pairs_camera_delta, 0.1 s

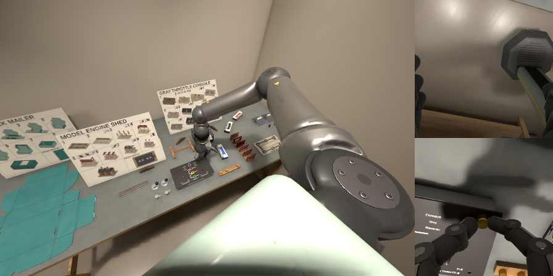R -25 109 809, 1 65 76, 75 -51 43, 9, tips 0 -16 144, 23 80 144, 0 11 146, -23 85 142. L -547 335 178, 0 66 75, 82 -43 37, 126, tips 0 76 145, 23 -74 147, 0 -74 147, -23 -74 147. Base. Head -34 49. Camera 739, 0 -66 -75

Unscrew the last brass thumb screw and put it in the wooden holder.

R: position x=+1 y=+0 z=+0 rotation rx=+0.5 ry=+8.3 rz=+9.4 grip=+1 thumb thumb_x=+0 thumb_y=-1 thumb_z=+0 index index_x=+0 index_y=+2 index_z=-1 middle middle_x=+0 middle_y=+1 middle_z=+0 ring ring_x=+0 ring_y=+3 ring_z=-1 | L: position x=+0 y=+0 z=+0 rotation rx=+0.1 ry=+0.0 rz=+0.0 | base forward=+0 left=+0 turn_left=+0.0
